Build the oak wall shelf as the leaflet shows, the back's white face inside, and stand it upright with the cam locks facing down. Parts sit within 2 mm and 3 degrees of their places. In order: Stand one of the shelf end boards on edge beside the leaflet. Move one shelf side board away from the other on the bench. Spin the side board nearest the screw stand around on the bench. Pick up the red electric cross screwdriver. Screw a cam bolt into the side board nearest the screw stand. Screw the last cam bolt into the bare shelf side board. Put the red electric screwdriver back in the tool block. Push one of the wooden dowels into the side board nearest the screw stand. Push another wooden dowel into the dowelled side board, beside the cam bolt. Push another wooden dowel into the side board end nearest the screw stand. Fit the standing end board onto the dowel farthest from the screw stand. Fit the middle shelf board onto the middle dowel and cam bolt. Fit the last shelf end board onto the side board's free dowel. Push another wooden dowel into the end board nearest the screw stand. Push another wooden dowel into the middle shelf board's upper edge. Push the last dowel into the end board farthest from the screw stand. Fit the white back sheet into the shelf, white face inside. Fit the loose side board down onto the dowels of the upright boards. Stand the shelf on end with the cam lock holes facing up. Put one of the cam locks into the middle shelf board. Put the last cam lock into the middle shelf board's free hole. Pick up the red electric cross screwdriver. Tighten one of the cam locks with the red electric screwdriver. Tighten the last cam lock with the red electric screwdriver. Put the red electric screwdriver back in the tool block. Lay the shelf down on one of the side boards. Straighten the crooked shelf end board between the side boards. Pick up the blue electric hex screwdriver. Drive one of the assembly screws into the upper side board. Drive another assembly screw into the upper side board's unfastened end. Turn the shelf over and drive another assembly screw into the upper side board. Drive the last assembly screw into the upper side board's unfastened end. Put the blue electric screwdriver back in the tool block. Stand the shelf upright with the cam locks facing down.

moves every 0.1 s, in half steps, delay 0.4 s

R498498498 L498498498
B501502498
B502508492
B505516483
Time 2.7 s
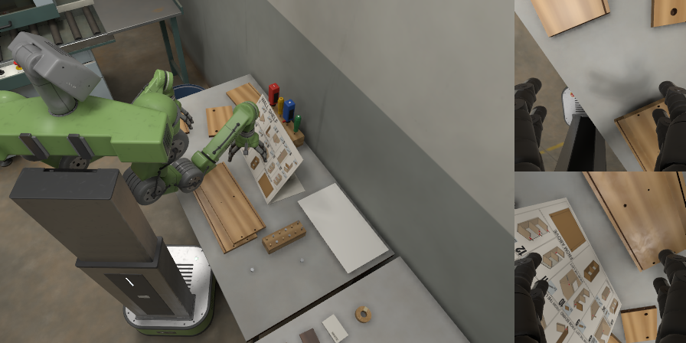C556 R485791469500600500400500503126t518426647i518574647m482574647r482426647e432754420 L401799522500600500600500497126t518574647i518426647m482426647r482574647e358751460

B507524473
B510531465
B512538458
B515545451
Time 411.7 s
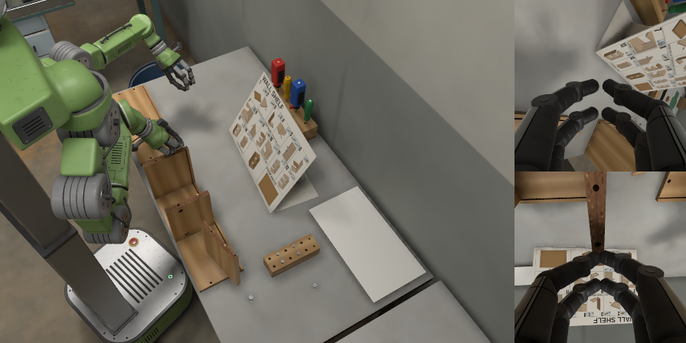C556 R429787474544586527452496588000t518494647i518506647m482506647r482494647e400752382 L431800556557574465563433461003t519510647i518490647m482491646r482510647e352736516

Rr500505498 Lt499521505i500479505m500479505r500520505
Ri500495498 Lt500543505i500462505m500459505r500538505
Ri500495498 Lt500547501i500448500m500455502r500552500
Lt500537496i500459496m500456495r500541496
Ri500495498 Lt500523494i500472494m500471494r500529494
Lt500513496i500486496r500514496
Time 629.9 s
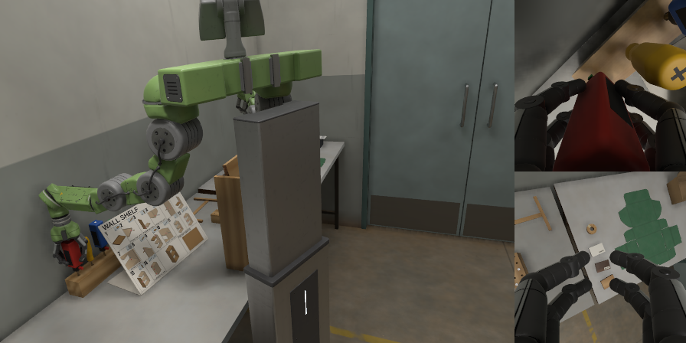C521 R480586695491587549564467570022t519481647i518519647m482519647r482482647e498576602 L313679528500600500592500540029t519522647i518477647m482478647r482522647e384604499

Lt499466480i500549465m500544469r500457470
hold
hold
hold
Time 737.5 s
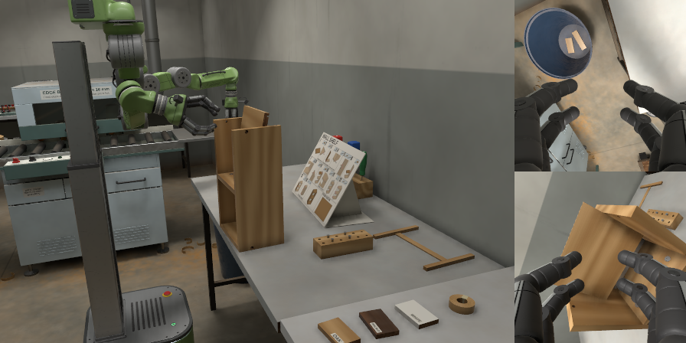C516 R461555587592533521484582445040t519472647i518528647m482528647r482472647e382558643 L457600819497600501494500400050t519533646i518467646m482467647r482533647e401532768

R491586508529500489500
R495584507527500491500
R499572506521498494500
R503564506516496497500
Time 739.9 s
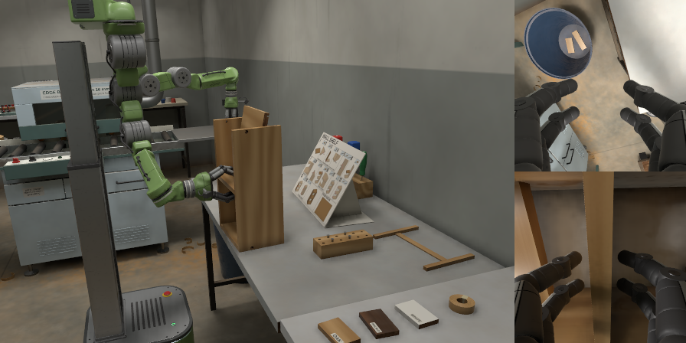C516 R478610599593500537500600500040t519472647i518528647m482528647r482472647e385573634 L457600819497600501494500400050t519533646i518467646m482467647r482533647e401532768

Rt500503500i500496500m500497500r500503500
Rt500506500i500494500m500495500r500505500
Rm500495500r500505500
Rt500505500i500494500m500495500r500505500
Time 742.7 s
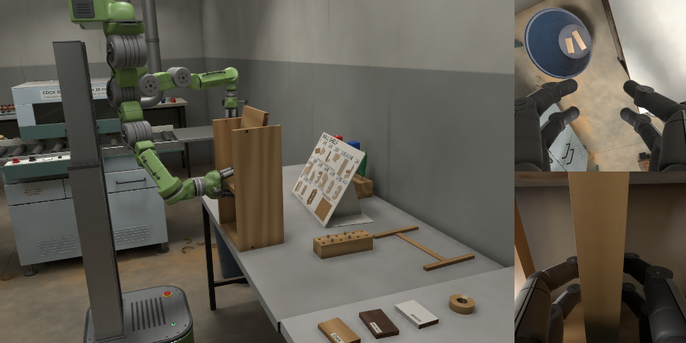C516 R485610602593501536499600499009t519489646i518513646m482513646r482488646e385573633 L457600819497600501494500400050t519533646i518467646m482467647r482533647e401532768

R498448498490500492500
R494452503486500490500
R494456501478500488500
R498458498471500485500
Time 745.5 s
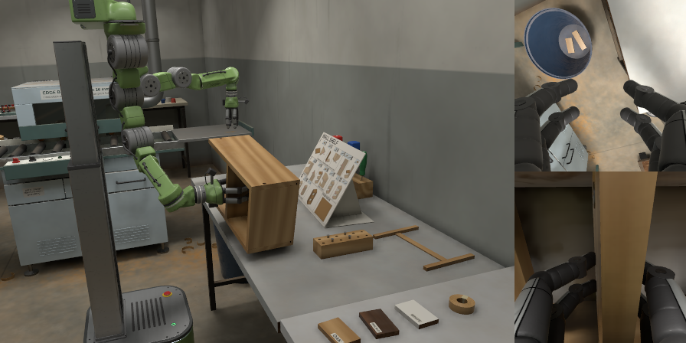C516 R485618601594501535534514407009t518491645i518516647m482515646r482491645e385578633 L457600819497600501494501400050t519533646i518467646m482467647r482533647e400532768

hold
hold
hold
hold
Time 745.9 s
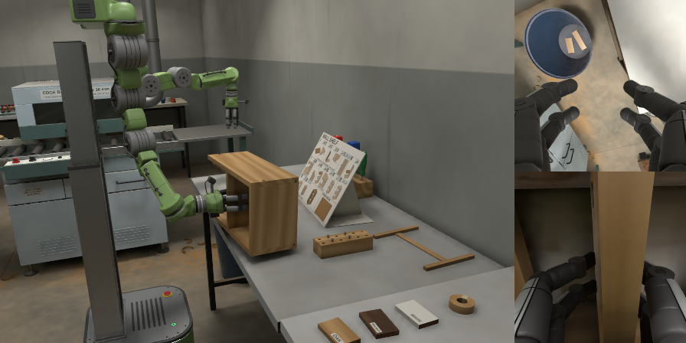C516 R485625601594501535535500406009t518491645i518515647m482515646r482491645e387580630 L458600819497600501494501400050t519533646i518467646m482467647r482533647e400532768

hold
hold
hold
hold
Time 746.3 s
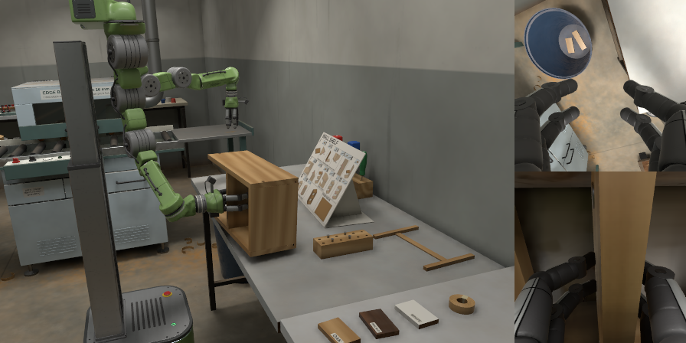C516 R485625601594501535535501406009t518491645i518515647m482515646r482491645e387580630 L457600819497600501494501400050t519533646i518467646m482467647r482533647e400532768

R494494503499504494500
R494500503499508494500
R495504505499508494500
R497502505499508494500
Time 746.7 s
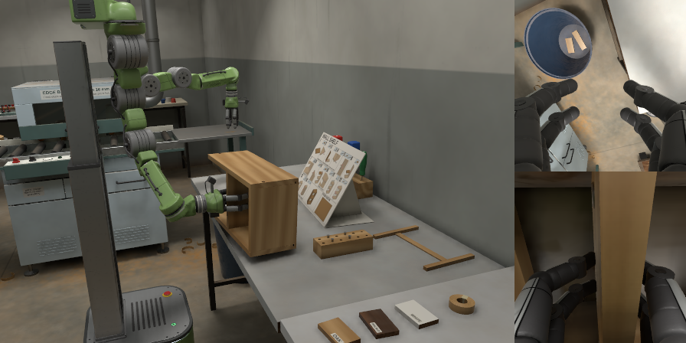C516 R485625601594501535535501406009t518491645i518515647m482515646r482491645e387580630 L457600819497600501494501400050t519533646i518467646m482467647r482533647e400532768

R497504505499508494500
R496506503499506496500
R494506503499504496500
R494500503
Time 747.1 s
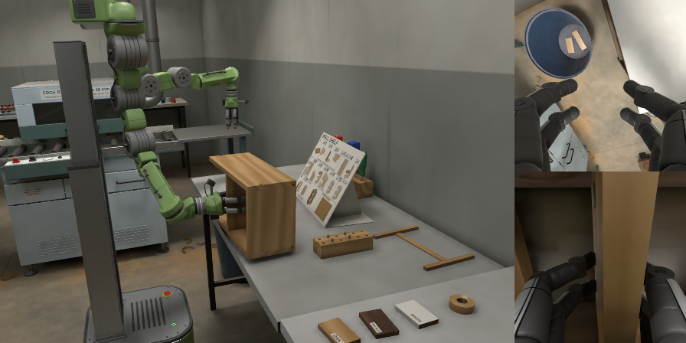C516 R485627601595499530530500405009t518491645i518515647m482515646r482491645e387581631 L457600819497600501494501400050t519533646i518467646m482467647r482533647e400532768

R496494501
hold
hold
hold
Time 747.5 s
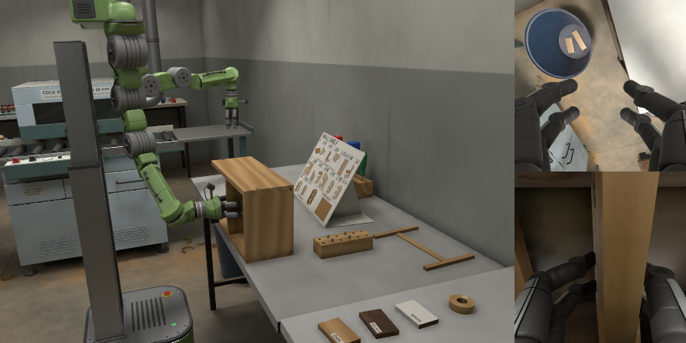C516 R485631602596498526526500404009t518491645i518515647m482515646r482491645e387581631 L457600819497600501494501400050t519533646i518467646m482467647r482533647e400532768

R497498496t500519490i500467483m500469484r500526485
R498498490500502500500t500501500i500499500m500499500r500501500
Rt500499500i500501500m500501500r500501500
Ri500502500m500502500r500500499
Rt500500499i500501500m500502500r500500499
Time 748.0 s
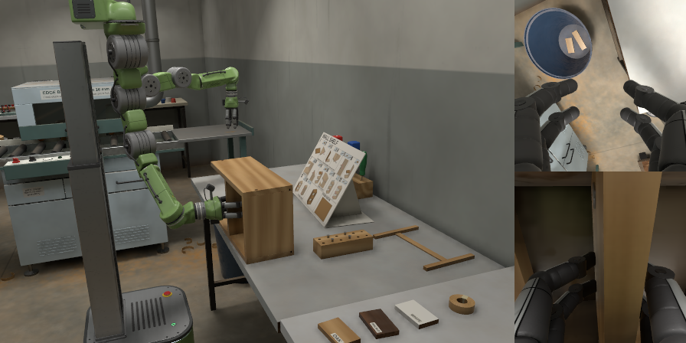C516 R485631601596498526526499404009t518491645i518515647m482515646r482491645e387581630 L457600819497600501494501400050t519533646i518467646m482467647r482533647e400532768

Rt500499499i500502500m500502500r500500499
Rt500491500i500507499m500508500r500491500
Rt500487500i500508499r500487500
Rt500489501m500505500r500488501
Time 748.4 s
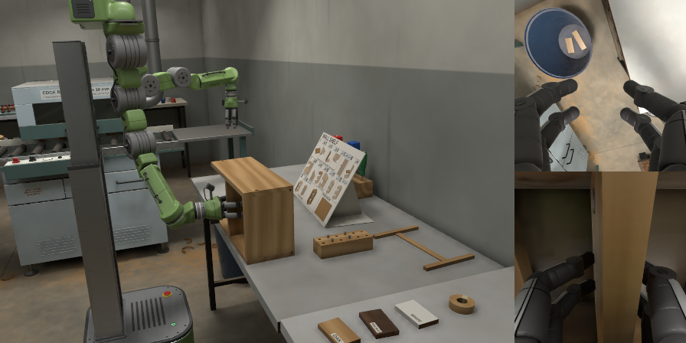C516 R485630600597497526526499403014t518488646i518517648m482517647r482487646e388581629 L457600819497600501494500400050t519533646i518467646m482467647r482533647e401532768

Rt500496501i500502500r500495501
R496502503
R499502504
R498502502
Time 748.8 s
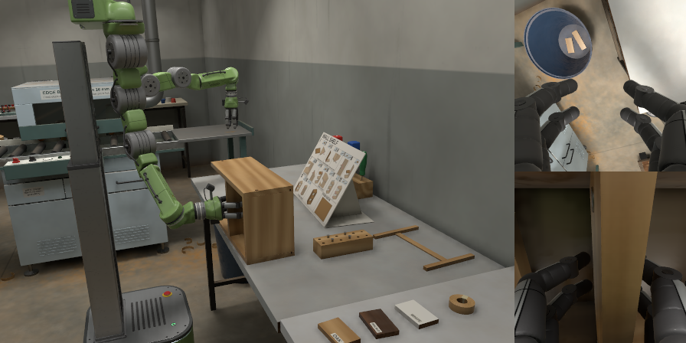C516 R485631600597498525525499403028t518479646i518523647m482523647r482480646e388581629 L457600819497600501494500400050t519533646i518467646m482467647r482533647e401532768

R498500500
hold
hold
R470500493
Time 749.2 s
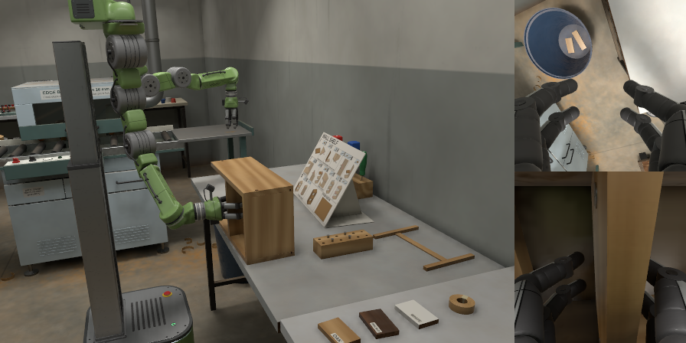C516 R485631601597498526525499403034t518475647i518525647m482525647r482475646e388581629 L457600819497600501494500400050t519533646i518467646m482467647r482533647e401532768

R442500484
R421500477
R413500477500498500500
R417500478
R432500481
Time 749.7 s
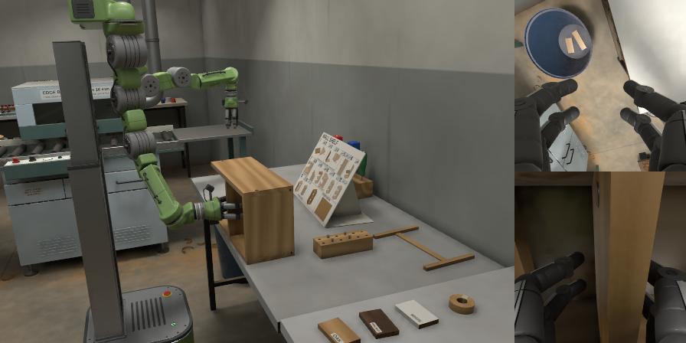C516 R482631600597498526526499403034t518475647i518525647m482525647r482475646e387581630 L457600819497600501494500400050t519533646i518467646m482467647r482533647e401532768

R460500491
hold
hold
hold
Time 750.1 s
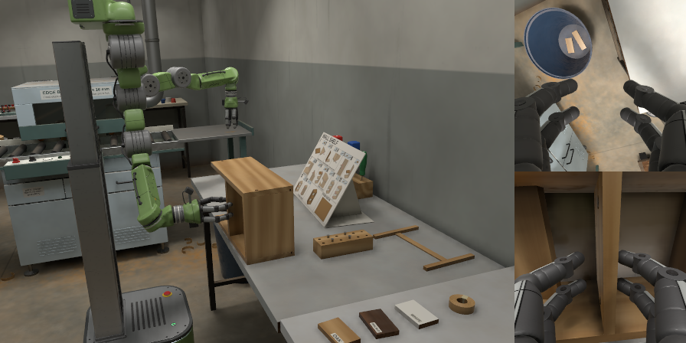C516 R465632595597498526526499403035t518475647i518526647m482526647r482475646e385581633 L457600819497600501494500400050t519533646i518467646m482467647r482533647e401532768

hold
hold
R497498496
R499496496
hold
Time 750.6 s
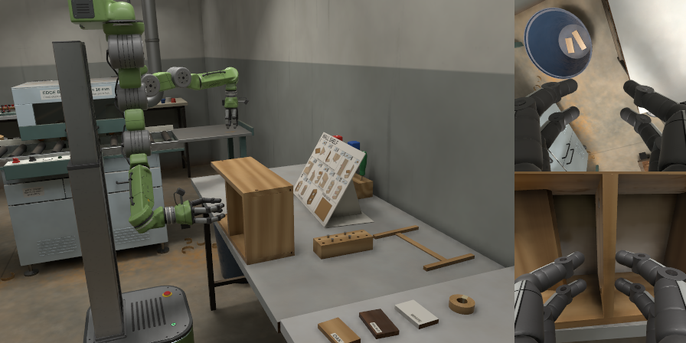C516 R461632594596498526526500404034t518475647i518525647m482525647r482475646e385581633 L457600819497600501494500400050t519533646i518467646m482467647r482533647e401532768

hold
R498500498
hold
B499499500
B497495500
B493487500
B488479500
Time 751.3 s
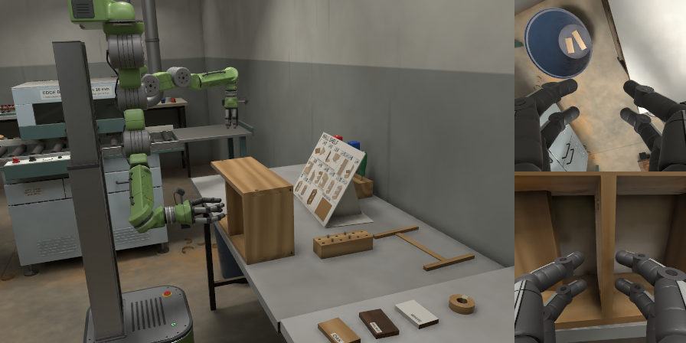C516 R461631594596498526526499404034t518475647i518525647m482525647r482475646e385581633 L457600819497600501494500400050t519533646i518467646m482467647r482533647e401532768

B483471500
B479465500
B476459501
B473453501
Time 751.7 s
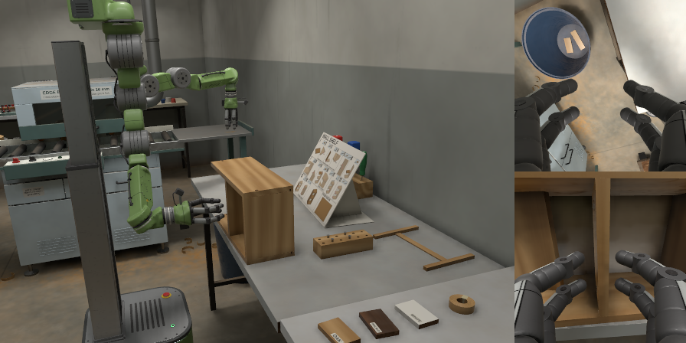C516 R460631591596498526526499403034t518475647i518525647m482525647r482475646e385581630 L456600816497600500494500400050t519533646i518467646m482467647r482533647e400532765

B470449500
B468445500
B467442500
B466440501
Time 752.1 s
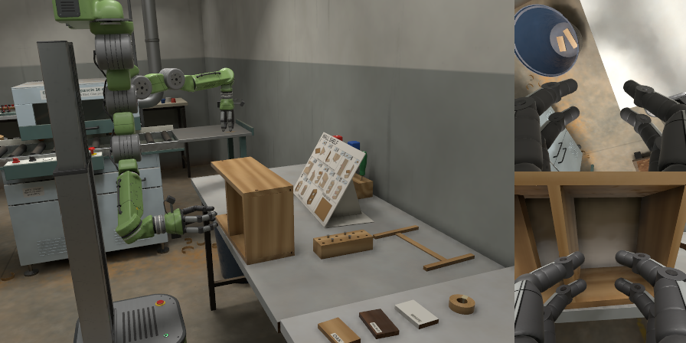C516 R456631572596498526526500404034t518475647i518525647m482525647r482475646e381581613 L452600797497600501494500400050t519533646i518467646m482467647r482533647e396532749

B464438501
B464438500
B465439500
B466442500
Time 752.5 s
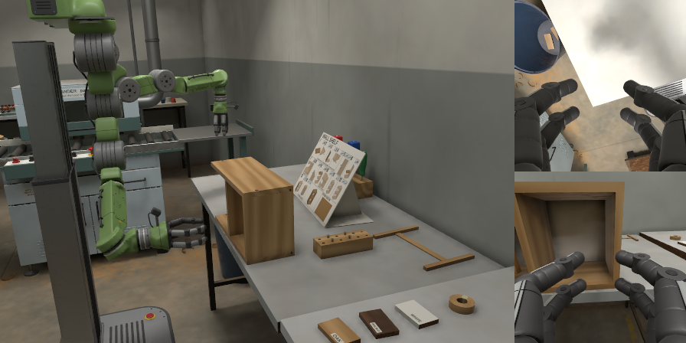C516 R451631545596498526526499404034t518475647i518525647m482525647r482475646e376581587 L446600770497600500494500400050t519533646i518467646m482467647r482533647e391532723

B467445501
B470449500
B473453500
B476458500
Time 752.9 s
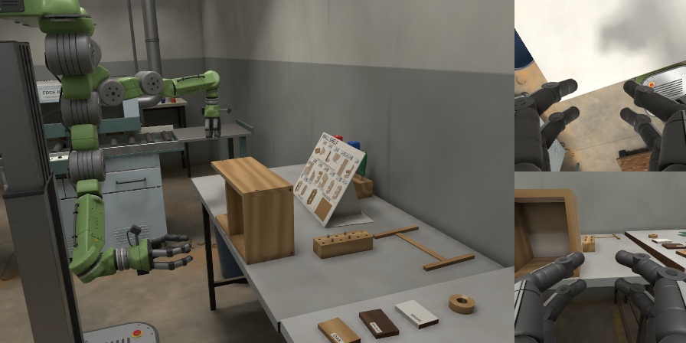C516 R445631515596498527527500404034t518475647i518525647m482525647r482475646e370581557 L440599740497600501494501400050t519533646i518467646m482467647r482533647e385532693

B479464501
B483471501
B488479500
B492486500
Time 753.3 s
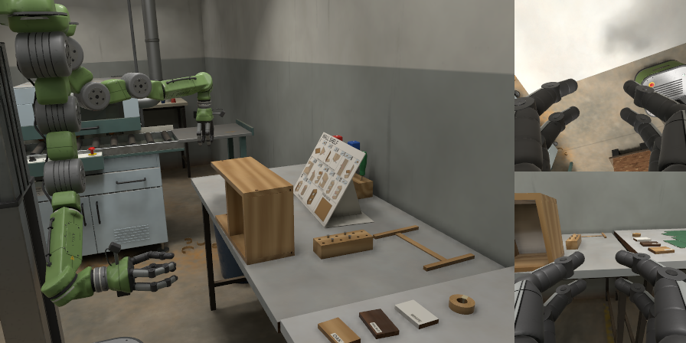C516 R440631490596498527527500404034t518475647i518525647m482525647r482475646e364581531 L435599715497600501494501400050t519533646i518467646m482467647r482533647e380532667

hold
hold
hold
hold
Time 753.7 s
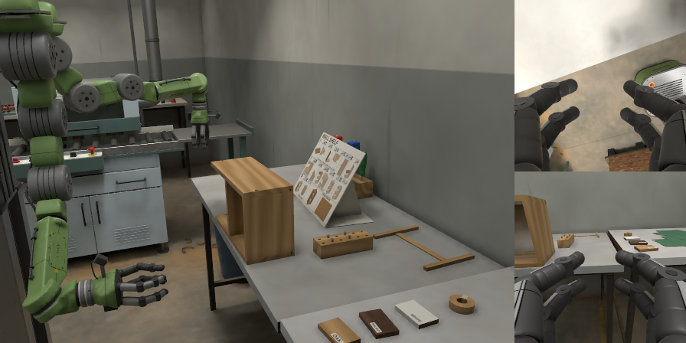C516 R437632477596498527527500404034t518475647i518525647m482525647r482475646e362581517 L432599702497600501494501400050t519533646i518467646m482467647r482533647e376532653

hold
hold
hold
hold
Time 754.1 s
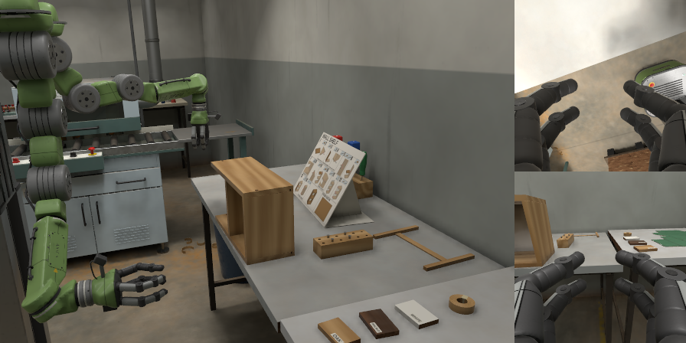C516 R437631477596498527527499404034t518475647i518525647m482525647r482475646e361581515 L432600703497600500494500400050t519533646i518467646m482467647r482533647e376532651

hold
hold
R498500500 L498502500
R498510498e500510500 L498508498e500510500
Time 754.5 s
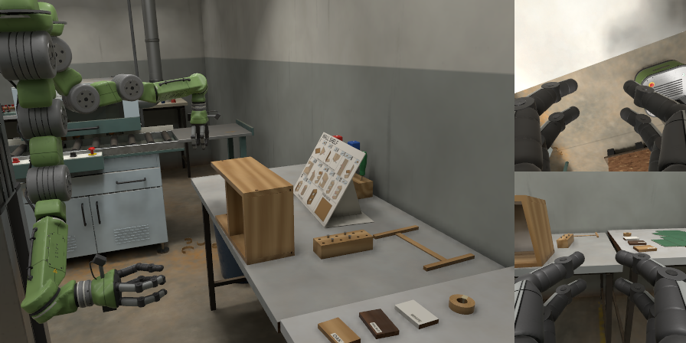C516 R437631477596498527527500404034t518475647i518525647m482525647r482475646e361581515 L432599702497600501494501400050t519533646i518467646m482467647r482533647e376532651

R498522498e500524500 L498520498e500524500
R498536498e500536500 L498534498e502536500
R500546498e501542496 L498544498e502542502
R500552500e503546493 L498552498e502546500
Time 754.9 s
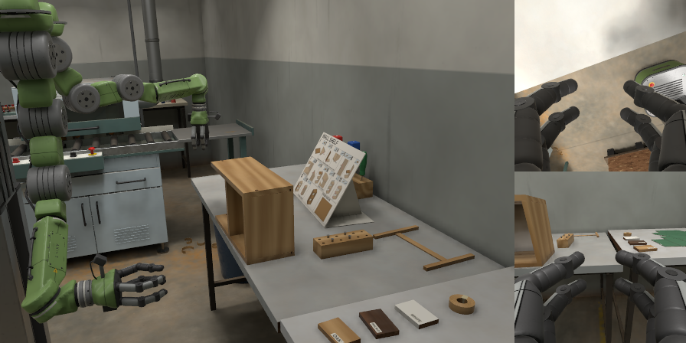C516 R437632477596498527527499404034t518475647i518525647m482525647r482475646e361581515 L432600702497600501494500400050t519533646i518467646m482467647r482533647e376532651

R498550500e501546496 L500550498e502546500
R498544498e500544500 L500542498e502546500
R498544498e500544500 L498540500e500544500
R498542500e500544502 L498542498e500544502
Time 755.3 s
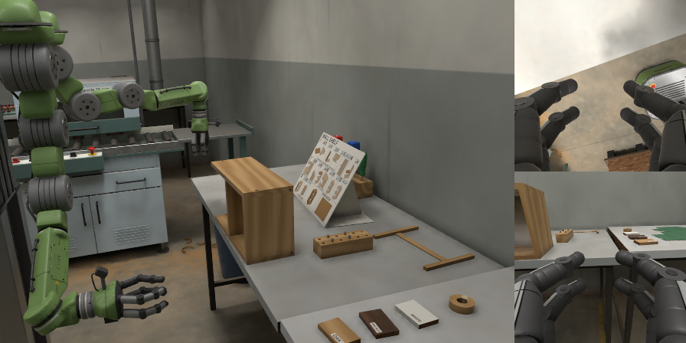C516 R437640477596498527527499404034t518475647i518525647m482525647r482475646e361588514 L432609702497600501494500400050t519533646i518467646m482467647r482533647e376539651

R498544500e500544500 L498544498e500544500
R500540498e500544502 L498540498e500542500
R500542498e500544500 L498542500e500544502
R498542498e500544500 L498542500e502544502
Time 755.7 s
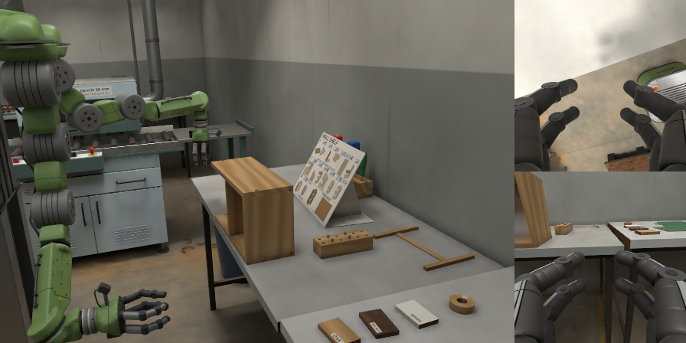C516 R437651477596498527527500404034t518475647i518525647m482525647r482475646e362598514 L432619702497600501494500400050t519533646i518467646m482467647r482533647e376549651

R498542500e500544500 L498540498e500542500
R500538500e499542504 L498534498e500540500
R500526500e498538511 L498524498e500534500
R498512498e497522509 L500510500
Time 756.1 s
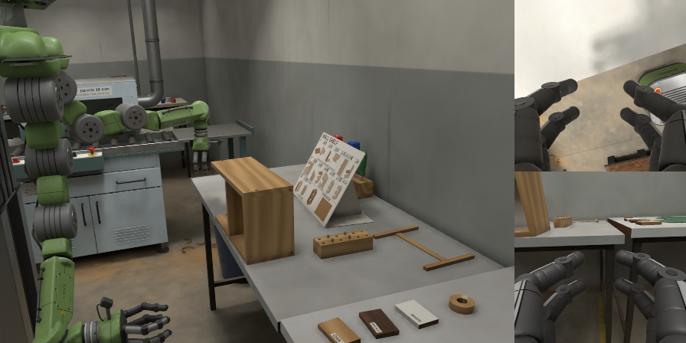C516 R437660477596498527527500404034t518475647i518525647m482525647r482475646e362607514 L432629702497600501494500400050t519533646i518467646m482467647r482533647e376559651

hold
hold
hold
L498500498
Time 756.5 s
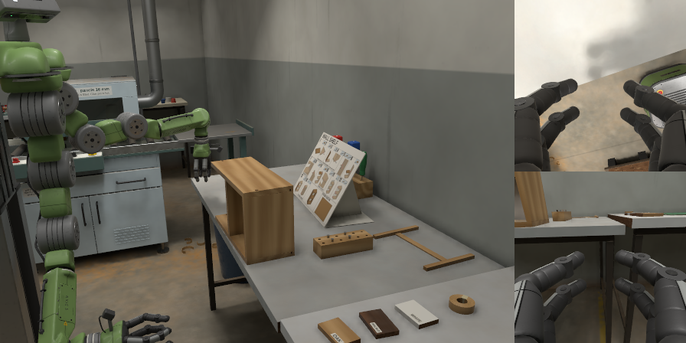C516 R437667477596498527527500404034t518475647i518525647m482525647r482475646e361616515 L432635702497600501494501400050t519533646i518467646m482467647r482533647e376567651

R500498500t500502500i500498500m500498500r500501500 L498500498t500499500i500501500m500502500r500498500
R507492505496492501500t500505500i500494500m500494500r500507500 L494494489506508501500t500495500i500504500m500505500r500495500
R517486513490482502500t500505500r500510500 L488488478511516504500m500505500e488528468
R523476516486476502500t500505500i500494500m500494500r500505500 L487488472514520508500t500495500i500504500m500505500r500495500e488532464
R527468518484472503500t500505500i500494500m500494500r500505500 L489488473514518508500t500495500i500504500m500505500r500495500e490524467
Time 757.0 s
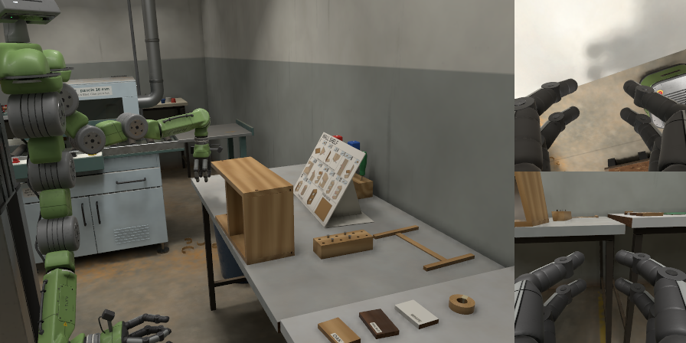C516 R437667477596498527527500404034t518475647i518525647m482525647r482475646e361617515 L432635702497600501494500400050t519533646i518467646m482467647r482533647e376568651

R525468516486476502500t500503499i500495498m500495498r500505498 L489486473514520510500t500495500i500504500m500505500r500495500
R519472513490480502500t500514495i500480492m500480492r500521492 L489488473514522512500t500495500i500504500m500505500r500495500
R521468515488480502500t500502499i500497499m500497499r500502499 L489486470517526513500t500495500i500504500m500505500r500495500
R527458518484474503500t500508497i500488496m500488496r500510496 L488484468517526513500t500496500i500504500m500505500r500495500
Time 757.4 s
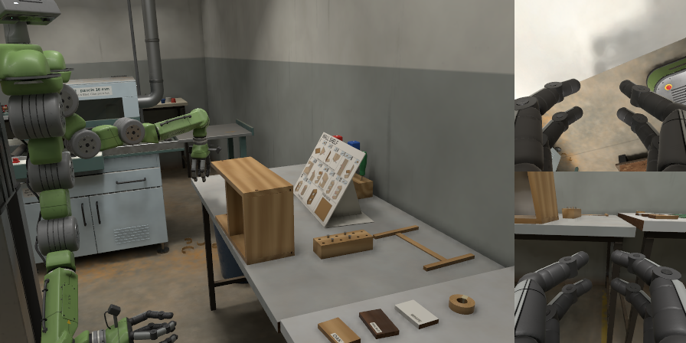C516 R440664480593501537537494407023t518481647i518519647m482519647r482482647e362617514 L430634699494600508485507401042t519528646i518470646m482472647r482528647e374572646

R532450523480472501500t500494503i500509504m500508504r500491504 L489486470515524514500t500496500i500504500m500505500r500495500
R533448525478470502500m500507503 L492490475512520512500t500496500i500504500m500505500r500495500
R535444524478470504500 L492490477510520512500t500496500i500504500m500505500r500495500
R535444524478470504500r500497501 L491488473511524514500t500496500i500504500m500505500r500495500
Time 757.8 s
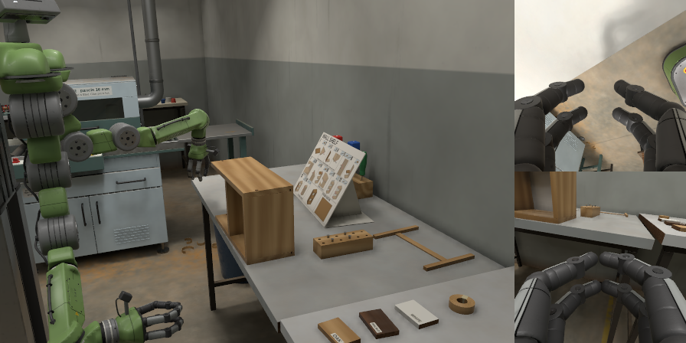C516 R445658484585507552552486416000t518491644i518506643m482507643r482494643e363615512 L428631693489597520468516407031t519522646i518475646m482478647r482522647e371576638

R533444527478470502500 L491486469513526518500t500496500i500504500m500505500r500495500
R533446525478472502500m500501500 L490486467514528520500t500496500i500504500m500505500r500495500
R528456520482476501500 L491486469512528520500t500496500i500504500m500504500r500496500
R521466517486482500500 L493486471509526519500t500497500i500504500
